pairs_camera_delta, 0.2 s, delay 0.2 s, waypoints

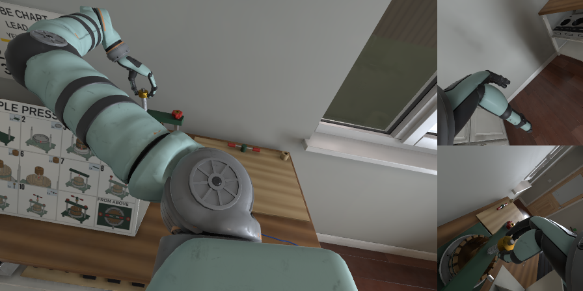R -248 -174 616, -16 77 62, 99 12 11, 29, tips 11 19 104, 18 62 105, 3 60 105. L -390 448 -221, -16 77 62, 98 18 3, 81, tips 13 10 103, 18 -89 104, 3 -89 105. Base. Head -85 38. Camera 1345, 17 -77 -62

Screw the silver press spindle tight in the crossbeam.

R: position x=+0 y=+0 z=+1 rotation rx=+1.7 ry=-8.4 rz=-6.1 grip=+3 thumb thumb_x=+1 thumb_y=-3 thumb_z=+0 index index_x=+0 index_y=-1 index_z=+0 middle middle_x=+0 middle_y=+2 middle_z=+0 | L: position x=+0 y=+0 z=+0 rotation rx=+0.0 ry=-0.1 rz=+0.1 | base forward=-1 left=+0 turn_left=+0.0 | head pan=+0.9 tilt=-0.1
